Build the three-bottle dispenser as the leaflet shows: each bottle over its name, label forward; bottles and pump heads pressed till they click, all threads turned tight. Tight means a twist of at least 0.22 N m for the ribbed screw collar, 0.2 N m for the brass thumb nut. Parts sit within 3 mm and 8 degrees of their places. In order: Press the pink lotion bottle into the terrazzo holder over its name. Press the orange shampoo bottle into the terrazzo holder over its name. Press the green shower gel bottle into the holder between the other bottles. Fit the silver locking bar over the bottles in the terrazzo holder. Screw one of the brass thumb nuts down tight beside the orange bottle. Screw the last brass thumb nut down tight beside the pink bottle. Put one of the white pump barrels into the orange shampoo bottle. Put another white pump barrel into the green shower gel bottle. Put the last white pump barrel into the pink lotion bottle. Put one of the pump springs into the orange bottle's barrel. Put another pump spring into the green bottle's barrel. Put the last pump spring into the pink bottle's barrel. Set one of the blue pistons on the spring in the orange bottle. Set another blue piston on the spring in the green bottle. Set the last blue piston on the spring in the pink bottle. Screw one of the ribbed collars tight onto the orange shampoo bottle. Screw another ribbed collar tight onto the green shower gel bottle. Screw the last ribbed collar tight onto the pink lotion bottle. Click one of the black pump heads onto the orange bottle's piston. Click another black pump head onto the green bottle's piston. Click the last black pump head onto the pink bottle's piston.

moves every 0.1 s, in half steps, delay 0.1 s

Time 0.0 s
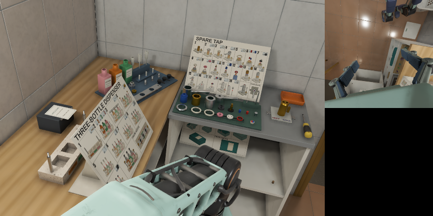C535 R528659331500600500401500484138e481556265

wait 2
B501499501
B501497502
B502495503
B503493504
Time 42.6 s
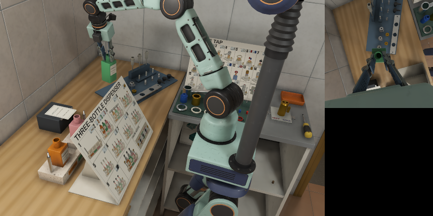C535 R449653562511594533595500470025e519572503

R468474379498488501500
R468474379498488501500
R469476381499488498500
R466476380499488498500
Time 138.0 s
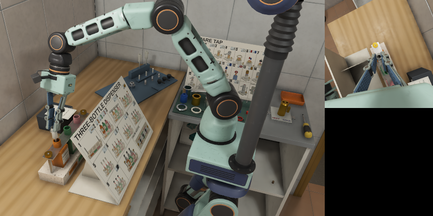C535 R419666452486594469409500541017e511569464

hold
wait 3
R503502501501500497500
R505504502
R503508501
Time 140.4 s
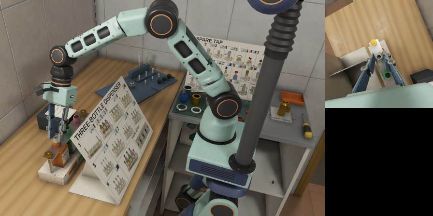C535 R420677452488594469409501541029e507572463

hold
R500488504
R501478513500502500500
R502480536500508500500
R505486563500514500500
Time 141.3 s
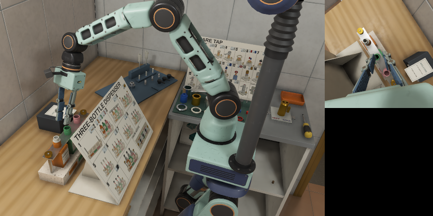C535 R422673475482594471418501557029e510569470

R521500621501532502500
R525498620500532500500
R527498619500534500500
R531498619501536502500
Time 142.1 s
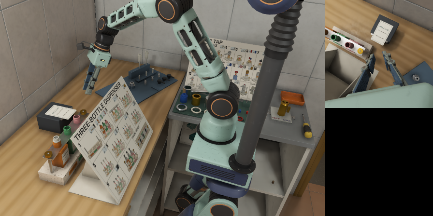C535 R436672531466593485461501592029e516567486

R539498616501538502500
R541498617501538502503
R541500617501540502500
R539500616501540502500
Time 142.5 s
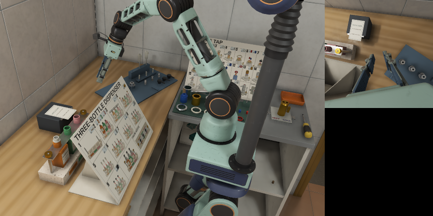C535 R444672553462592494486501599032e517569492

R539498616501540502500
R541498617503538501500
R541498617503538501500
R539498618502540504500
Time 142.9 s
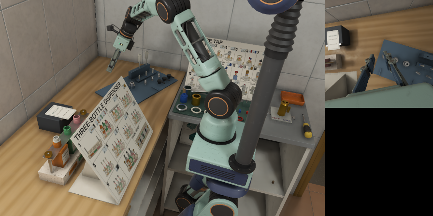C535 R454671582461592507519500598032e515575503

R541500617503540503500
R543500616503538501500
R544498614503538501500
R547498615503538503500
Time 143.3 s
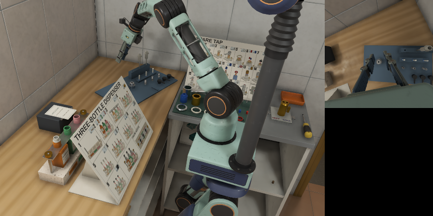C535 R462671605464592517544500590032e514581511

R550498613503534503500
R553498610503532503500
R553498599503528501500
R550500587503524501500
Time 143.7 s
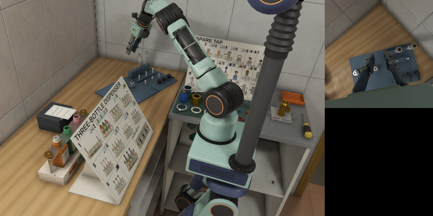C535 R474671629468591527565500576032e515592524

R544504568503518501500
R535508550503512501500
R522514532503508501500
R512522517503504501500
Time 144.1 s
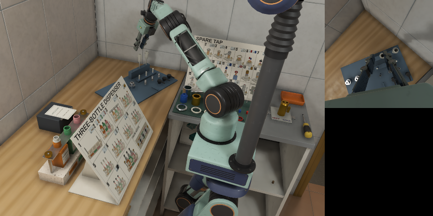C535 R483672643472591531574500567032e520601534

R503520507
R501512502
hold
hold
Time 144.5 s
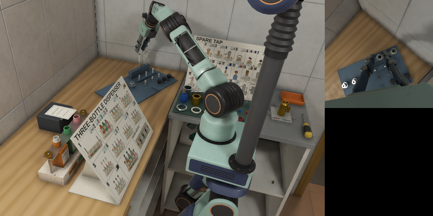C535 R484676644472590533575499566032e520603536

hold
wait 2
R498510501
R496522502
R498530501
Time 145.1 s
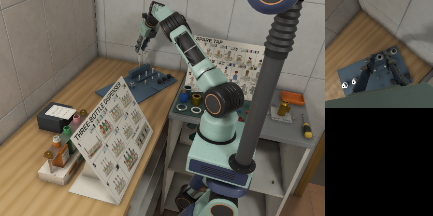C535 R483677644472590533575499566032e520604536

R500526500
R499520498
R498512501
hold
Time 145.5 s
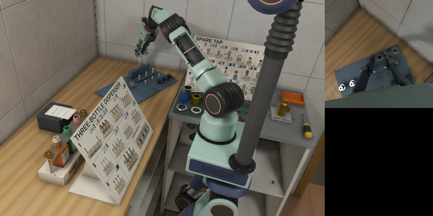C535 R483682644472590533575499566032e519605536

hold
R502500499
R500500500498500501468
hold
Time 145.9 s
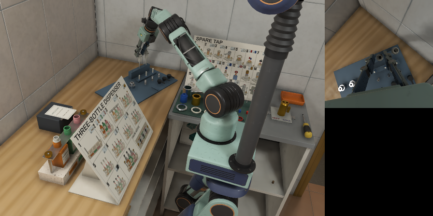C535 R483682644472590533575499566032e519605536

hold
hold
hold
hold
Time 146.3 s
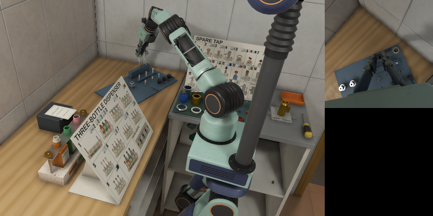C535 R483682644471590532575500566017e520606537

R500492500
R502480499
R502466499
R499454498
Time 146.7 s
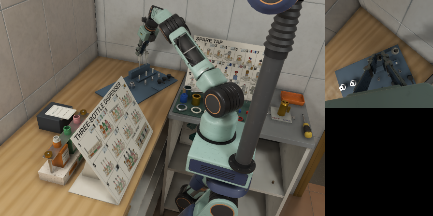C535 R483679644471590532575500566017e520604536

R500452500
R500460500
R500474500
R500484500
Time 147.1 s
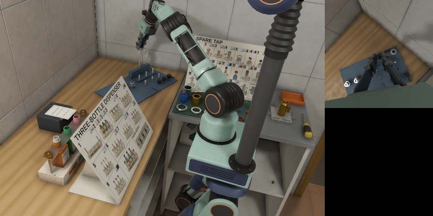C535 R483670644472590532575500566017e521602536

hold
R500498500
R500500500
hold
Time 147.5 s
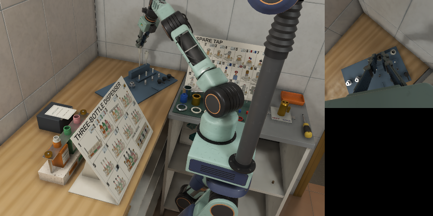C535 R483669644472590532575500566017e522602536

hold
R499488498
R496474491500498500500e495490489
R488466466500490500500e487468471
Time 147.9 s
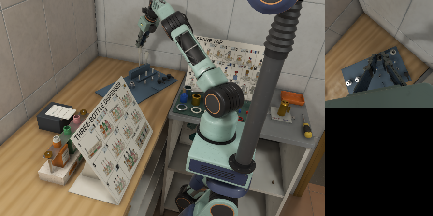C535 R483667644471590532575500567017e521601535

R479466440500480500500
R469470411500470500500
R464480389499464498500
R460486380499460498500
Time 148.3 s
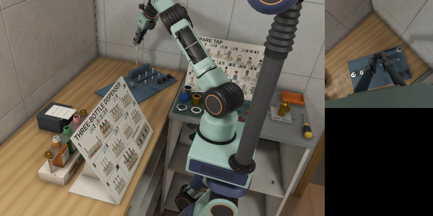C535 R479661632466590528565500576017e519590526

R458486376497458499500
R459486378497460499500
R459484378497460499500
R458484376497458497500
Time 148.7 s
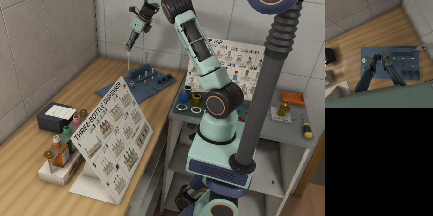C535 R468657602459590516536499593017e521573507

R459484378497458497500
R459486378497458499500
R459484378497458499500
R458484381497460499500
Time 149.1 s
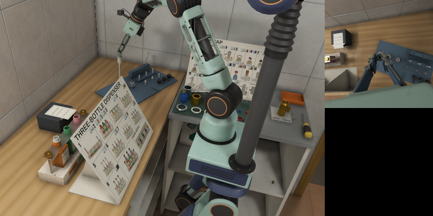C535 R460654578457590504509500600017e524566498

R458486381497460499500
R459484378500460500500
R459484378500458500500
R458484376497458499500
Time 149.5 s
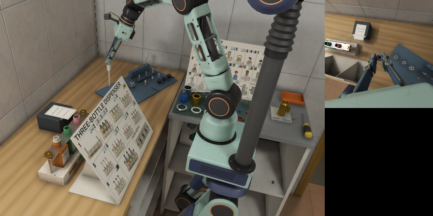C535 R451651552458590491479500598017e528561489

R460486380497460499500
R459484378498460501500
R461484378498460501500
R459484378499460498500
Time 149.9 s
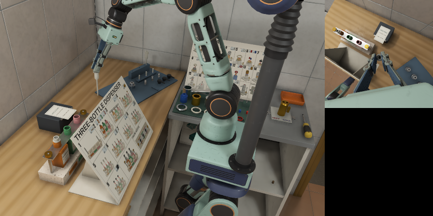C535 R441647522464590477447501585017e530559481

R459486378499458498500
R459486378498458501500
R460486380498460501500
R461484382498462501500
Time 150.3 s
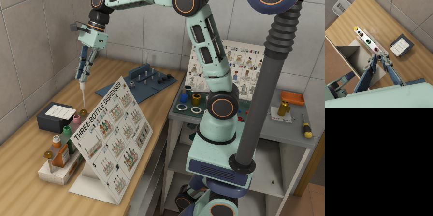C535 R433644499472591468426501567017e527560478

R463486388498464501500
R470494409500470500500
R478506433500478500500e471516482
R489526463498488501500
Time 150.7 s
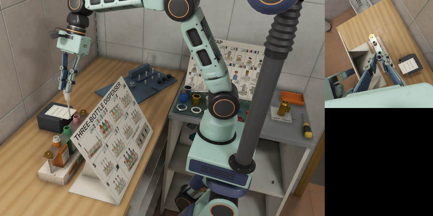C535 R426641475482591462410501544017e520563474

R495544487498494501500
R499556498
R500562500
R500562500
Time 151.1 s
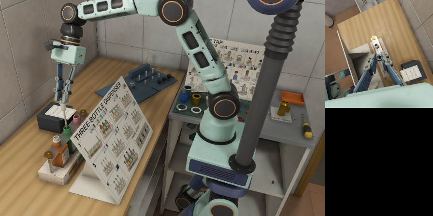C535 R424652470485590460408502538017e515566473

R501560502
R501548502
R501536502
R501524502
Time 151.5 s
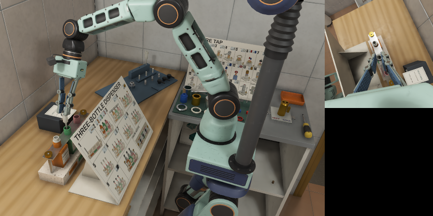C535 R424663470485590460408502539017e513568473

R500512500
R500504500
hold
hold
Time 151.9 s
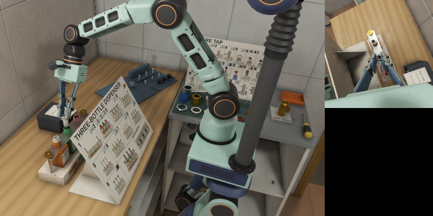C535 R424666470485591460408502539017e512568474

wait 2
R502502499
R504504498
R502506499
R500508500
R500510500
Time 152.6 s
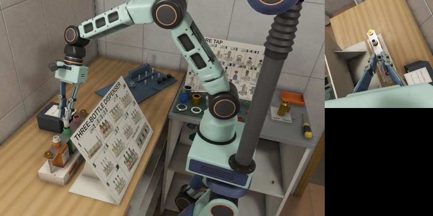C535 R424667470485591460408502539017e512568474

R500510500
R500506500
hold
hold
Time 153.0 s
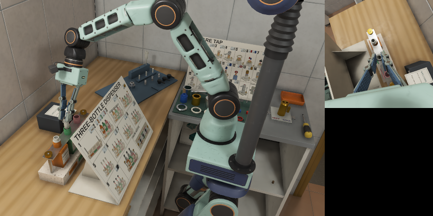C535 R424669470485591460408502539017e511569474

R500508500
R500518500
R500526500
R500530500
R500526500
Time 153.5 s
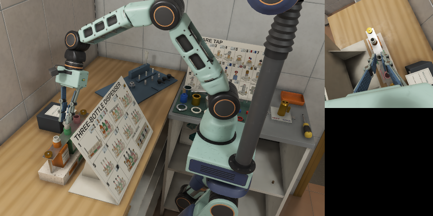C535 R424672470485591460408502539017e510570474

R500520500498500501512
R500510500
R500504500
hold
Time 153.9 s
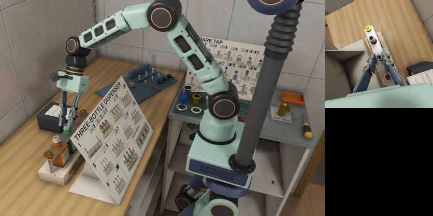C535 R424677470485590459408502539029e508571475

hold
hold
R500488504
R502478514500504500500
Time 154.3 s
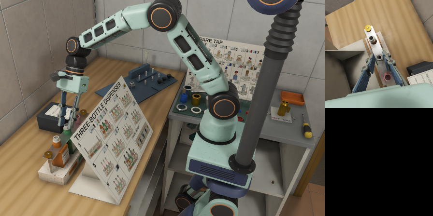C535 R424677470485590460408502539029e508571475

R504478540500510500500
R507488569500516500500
R511494597498522501500
R516496615498528501500
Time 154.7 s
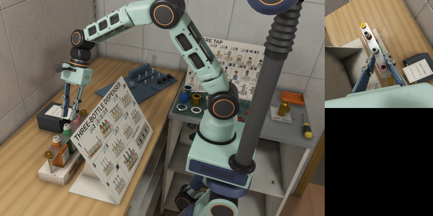C535 R426673484480590461413502549029e511569479

R521498626498532501500
R525500624498534501500
R527500623500536500500
R531498624500536500500
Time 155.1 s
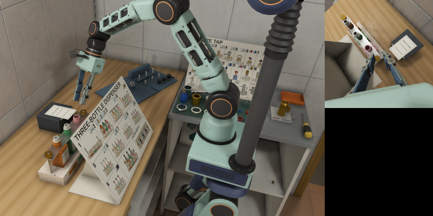C535 R431672511470589467428502570029e514569487

R535498622501538502500
R537500623499540503500
R541498622499542503500
R545498620501544502500
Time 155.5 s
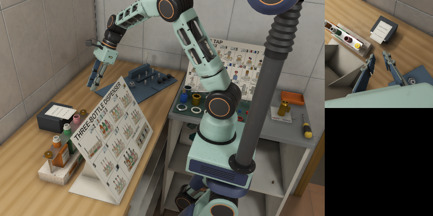C535 R438672535461589475449502586029e517569493

R546498617501544502500
R547498619501544502500
R545500620501542502500
R545500620501544502503
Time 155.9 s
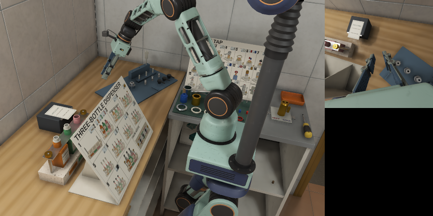C535 R450672565453588491484502599029e520571502

R547498619503544501503e497516528
R547498619503544501500e495520528
R547498619502544504500e497522534
R547500619502544504500
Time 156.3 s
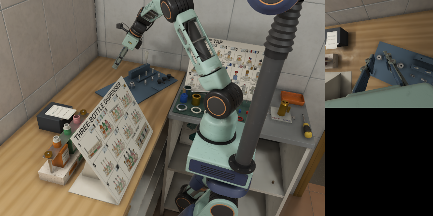C535 R459671588452588505513501599032e519574507

R546498619503542501500
R547498621503544501500
R548498619503544503500
R551500615503542503500
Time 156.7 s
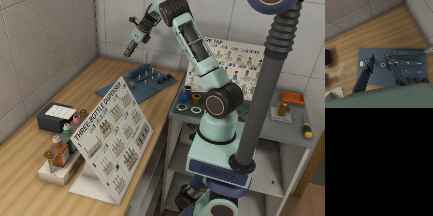C535 R471671617456587523548501588032e518584519

R556498617504540500500
R558498615504538500500
R557498604503534503500
R557500593503528503500
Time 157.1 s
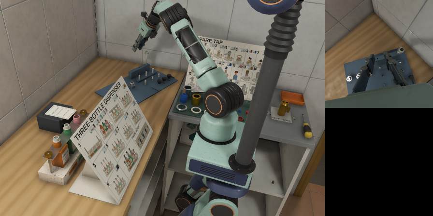C535 R483671642464586536571501571032e520595531

R548504573503520501500
R541508554503516501500
R526514535503510501500
R515520520
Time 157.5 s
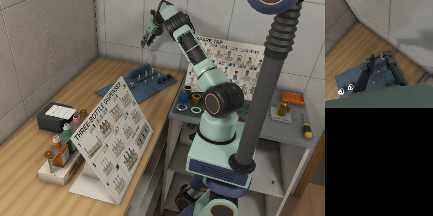C535 R492672654468586540579501562032e524603538

R503518507502502499500
R501514502
hold
hold
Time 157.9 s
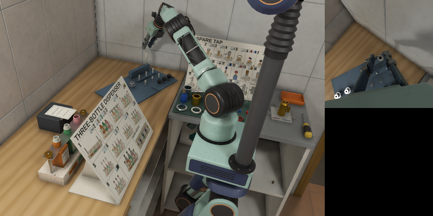C535 R493675655469586541579500561032e525606540

hold
R500500500
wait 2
R500510500
R500522500
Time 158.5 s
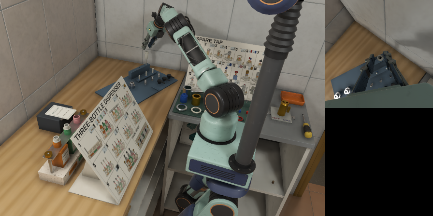C535 R493676655469585541579500561032e525606540

R500528500
R499526503
R499520503
R500512500
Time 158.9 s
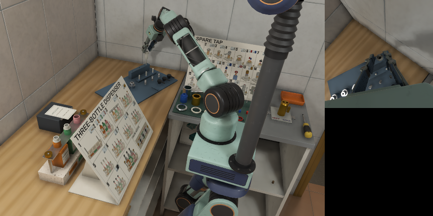C535 R493682656469586541579500561032e524608540

hold
R500500500500498500500
hold
R500502500500500500468
